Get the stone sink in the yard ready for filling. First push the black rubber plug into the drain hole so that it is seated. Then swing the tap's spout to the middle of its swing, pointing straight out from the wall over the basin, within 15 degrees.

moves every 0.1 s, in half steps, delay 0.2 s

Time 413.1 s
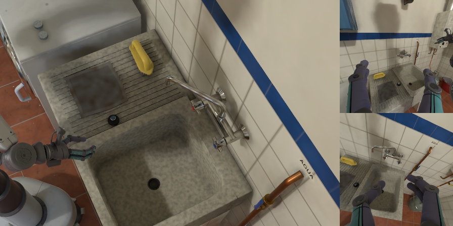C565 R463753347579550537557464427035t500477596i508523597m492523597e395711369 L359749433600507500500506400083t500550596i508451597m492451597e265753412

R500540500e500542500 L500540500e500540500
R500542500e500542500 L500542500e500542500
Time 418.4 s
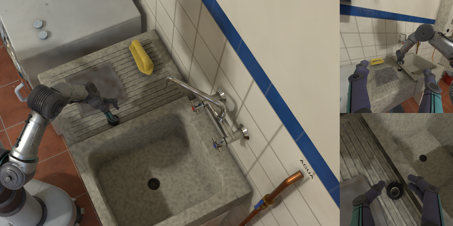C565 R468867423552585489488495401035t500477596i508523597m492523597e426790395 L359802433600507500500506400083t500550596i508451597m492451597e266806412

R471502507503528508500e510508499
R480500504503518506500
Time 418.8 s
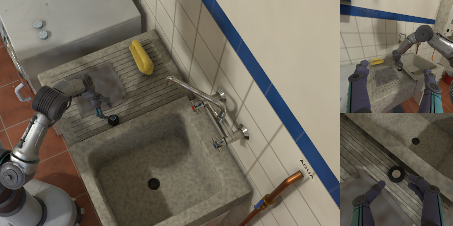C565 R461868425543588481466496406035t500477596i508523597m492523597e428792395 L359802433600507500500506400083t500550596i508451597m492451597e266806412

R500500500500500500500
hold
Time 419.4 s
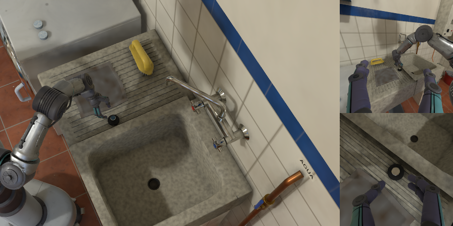C565 R461868425543588481465497406035t500477596i508523597m492523597e428793396 L359802433600507500500506400083t500550596i508451597m492451597e266806412

R517534494t500502500i500498500m500498500
R515534494t500505500i500495500m500495500
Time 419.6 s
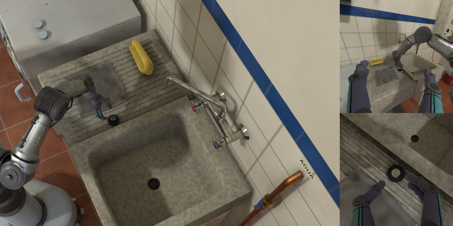C565 R462872424543588481465496406035t500477596i508523597m492523597e429795397 L359802433600507500500506400083t500550596i508451597m492451597e266806412

R513530495i500495500m500495500
R508518497t500505500i500495500m500495500
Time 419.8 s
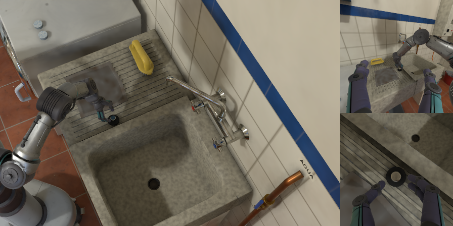C565 R464876424543588481465496406034t500477596i508523597m492523597e430798397 L359802433600507500500506400083t500550596i508451597m492451597e266806412

Rt500505500i500495500m500495500
R500500498t500505500i500495500m500495500
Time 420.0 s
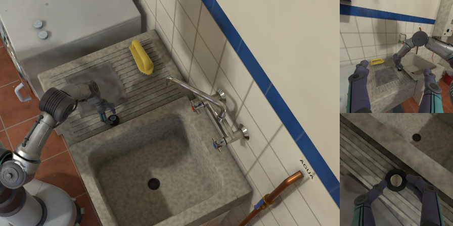C565 R466879423543588481465496406027t500481596i508519597m492519597e431800398 L359802433600507500500506400083t500550596i508451597m492451597e266806412

Rt500505500i500495500m500495500
Rt500505500i500495500m500495500
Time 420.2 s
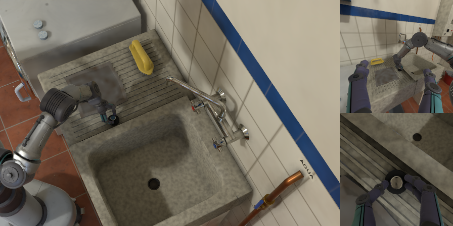C565 R466879423543588481465497406022t500483596i508517597m492517597e431800398 L359802433600507500500506400083t500550596i508451597m492451597e266806412

Rt500505500i500494500m500495500
Rt500500499i500499500m500494500
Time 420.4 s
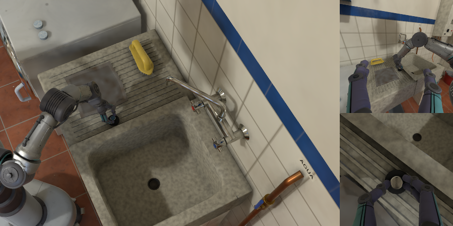C565 R466879423543588481465497406017t500486596i508514597m492514597e431800398 L359802433600507500500506400083t500550596i508451597m492451597e266806412

Rt500505498i500496498m500496498
Rt500512495i500491496m500492496
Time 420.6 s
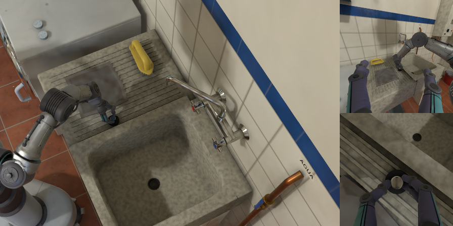C565 R466879423543588481465497406015t500487597i508513598m492513597e431800398 L359802433600507500500506400083t500550596i508451597m492451597e266806412

Rt500518492i500487495m500489495
R500494500m500488495
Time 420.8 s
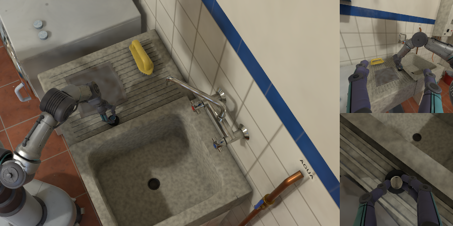C565 R466879423543588481465497406014t500486596i508513597m492512597e431800398 L359802433600507500500506400083t500550596i508451597m492451597e266806412

R500470500i500487495
R502442498
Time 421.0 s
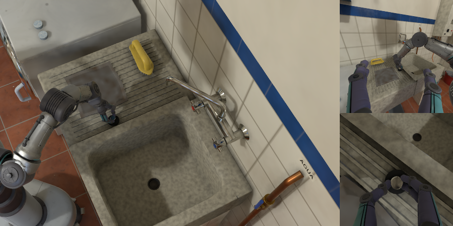C565 R466879423543588481465496406012t500488596i508512597m492512597e431799398 L359802433600507500500506400083t500550596i508451597m492451597e266806412

R507420487500498500500
R513414470500496500500
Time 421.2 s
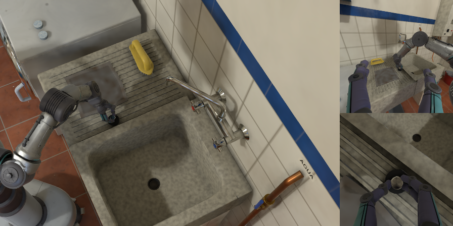C565 R466875423543588481465496406012t500488596i508512597m492512597e431795395 L359802433600507500500506400083t500550596i508451597m492451597e266806412

R526438441500488500500
R537470416500482500500e513450438
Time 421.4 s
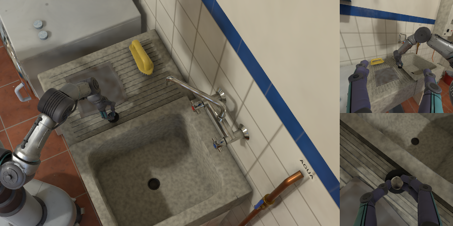C565 R467866421543588481466497406012t500488596i508512597m492512597e432788390 L359802433600507500500506400083t500550596i508451597m492451597e266806412

R544490405500480500500e514462440
R544500403500480500500
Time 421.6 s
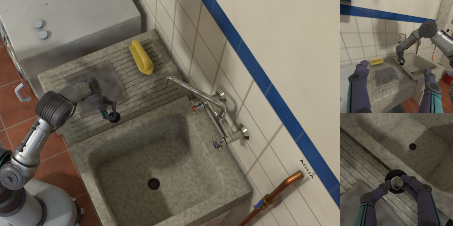C565 R470860414544588484471497404012t500488596i508512597m492511597e433783383 L359802433600507500500506400083t500550596i508451597m492451597e266806412

R542510403500480500500
R540522407500480500500
